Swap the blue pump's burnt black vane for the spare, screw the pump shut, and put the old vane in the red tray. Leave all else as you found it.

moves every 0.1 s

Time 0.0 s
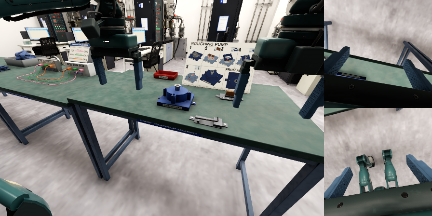C531 R552536311500600500595500467110e600494255 L467534344500600501406500533110e406495302 E520531

hold
R500498500 L500498500
R500494500e500494500 L500494500e500494500
R500487500e500487500 L500487500e500487500
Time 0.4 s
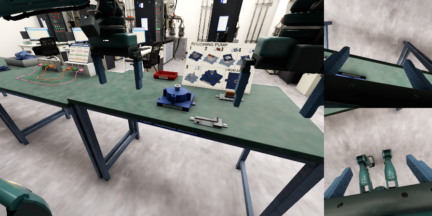C531 R552535311500600500595500467110e600494255 L467534344500600501406500533110e406496302 E520531

R500481500e500481500 L500481500e500481500
R500477500e499478500 L500476500e501478500
R500473500e499477500 L500473500e501477500
R500475500e499478500 L500476500e501477500
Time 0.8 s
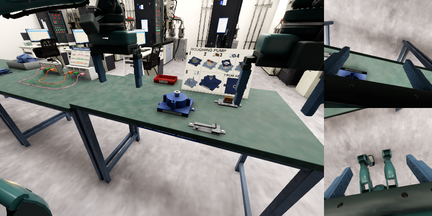C531 R552534311500600500595500467110e599494255 L467533344500600501406500533110e406496302 E520531

R500478500e500479500 L500479500e500478500
R500480500e500479500 L500480500e500479500
R500479500e500479500 L500478500e500479500
R500480500e500479500 L500479500e500479500
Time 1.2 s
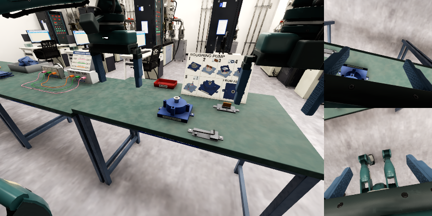C531 R552534311500600500595500467110e599494255 L467533344500600501406500533110e407496302 E520531

R500480500e500479500 L500480500e500479500
R500479500e500479500 L500479500e500479500
R500478500e500479500 L500479500e500479500
R500479500e500479500 L500479500e500479500
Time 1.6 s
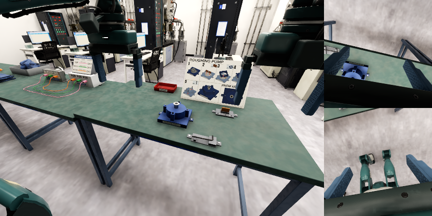C531 R552534311500600500595500467110e599494255 L467533344500600501406500533110e407496302 E520531

R500480500e500479500 L500480500e500479500
R500480500e500479500 L500480500e500479500
R500479500e500479500 L500479500e500479500
R500480500e500479500 L500479500e500479500
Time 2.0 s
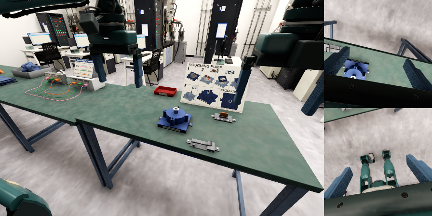C531 R552534311500600500595500467110e599494255 L467533344500600501406500533110e407496302 E520531

R500483500e501480500 L500483500e499481501
R500489500e502484500 L500490500e498485501
L500496500
hold
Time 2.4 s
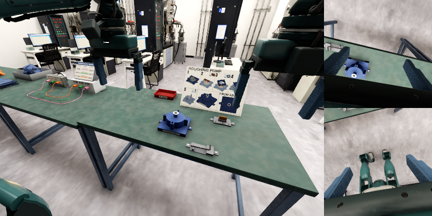C531 R552536311500600500595500467110e600493255 L467535344500600501406500533110e406495303 E520531

hold
hold
hold
hold
B504503499
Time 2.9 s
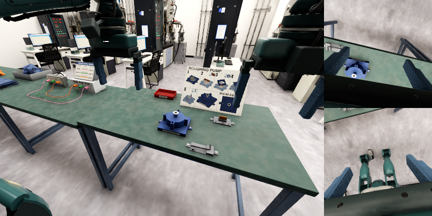C531 R552536311500600500595500467110e600493255 L467534344500600501406500533110e406495302 E520531

B510508496
B518513493
B525518491
B531523489
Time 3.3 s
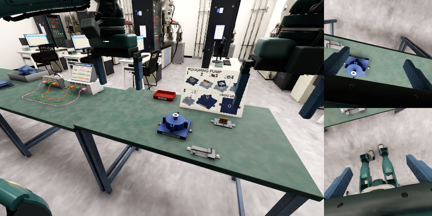C531 R552536311500600500595500467110e600493255 L467534344500600501406500533110e406495303 E520531

B536527487
B541530485
B545533483
B549535482
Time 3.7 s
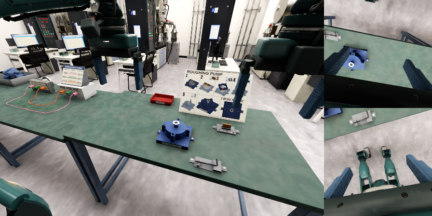C531 R552536311500600500595500467110e600493255 L467534344500600501406500533110e406495303 E520531

B551537481
B552538481
B552537481
B551536482
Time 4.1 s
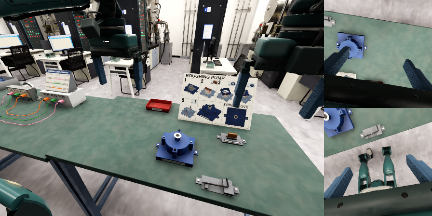C531 R552536311500600500595500467110e600493255 L467535344500600501406500533110e406495302 E520531

B549535482
B545534483
B542531484
B537527487
